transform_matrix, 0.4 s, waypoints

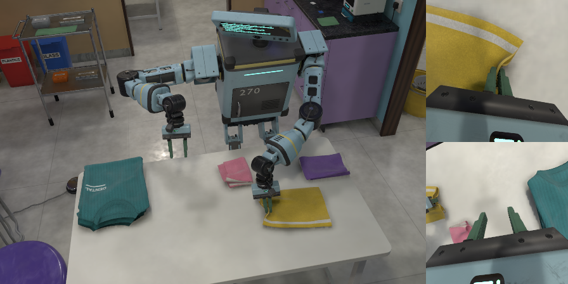R 408 -414 1050, 40 -4 -91, -10 -100 0, 46. L 570 -74 821, 28 8 -96, -11 -99 -11, 6. Base. Camera 1656 -416 2172, -75 9 -65, 15 99 -5
right matrix: 0.910 -0.099 0.402 0.408 -0.089 -0.995 -0.044 -0.414 0.405 0.005 -0.914 1.050; gripper: 0.046
left matrix: 0.953 -0.107 0.285 0.570 -0.134 -0.988 0.080 -0.074 0.273 -0.114 -0.955 0.821; gripper: 0.006
base: 0.000 0.000 0.000

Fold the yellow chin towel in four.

left matrix: 0.956 -0.107 0.273 0.572 -0.116 -0.993 0.019 -0.068 0.269 -0.050 -0.962 0.850; gripper: 0.004
